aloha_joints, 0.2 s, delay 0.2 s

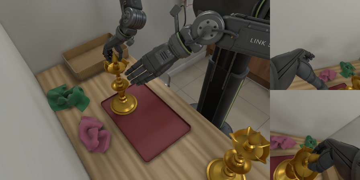R joints 125 27 -134 110 77 -73 122, 533 -174 1162, 0 0 -100, 74 -68 0, 29, tips 12 18 105, 18 59 106, 2 59 105, -11 52 102, -23 54 92. L joints 107 49 -92 106 80 -50 84, 573 82 1320, 6 -64 -77, -100 -9 0, 81, tips 13 10 103, 18 -89 104, 3 -90 105, -11 -90 102, -24 -88 86. Torso joints 881. Base. Camera 815 431 1696, -34 -57 -75, -80 59 -8
[1.860, 0.858, -1.598, 1.854, 1.396, -0.867, 1.470, 1.00, 0.013, 0.010, 0.103, 0.018, -0.089, 0.104, 0.003, -0.090, 0.105, -0.011, -0.090, 0.102, -0.024, -0.088, 0.086, 2.181, 0.478, -2.344, 1.924, 1.341, -1.275, 2.134, 0.36, 0.012, 0.018, 0.105, 0.018, 0.059, 0.106, 0.002, 0.059, 0.105, -0.011, 0.052, 0.102, -0.023, 0.054, 0.092, 0.881, 0.000, 0.000, 0.000]

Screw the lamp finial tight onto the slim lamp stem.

[1.860, 0.860, -1.598, 1.855, 1.398, -0.867, 1.468, 1.00, 0.013, 0.010, 0.103, 0.018, -0.089, 0.104, 0.003, -0.089, 0.105, -0.011, -0.090, 0.102, -0.024, -0.088, 0.086, 2.091, 0.855, -2.214, 2.030, 1.151, -0.853, 1.159, 0.48, 0.013, 0.013, 0.105, 0.018, 0.064, 0.105, 0.003, 0.065, 0.105, -0.011, 0.062, 0.102, -0.023, 0.064, 0.092, 0.881, 0.000, 0.000, 0.000]
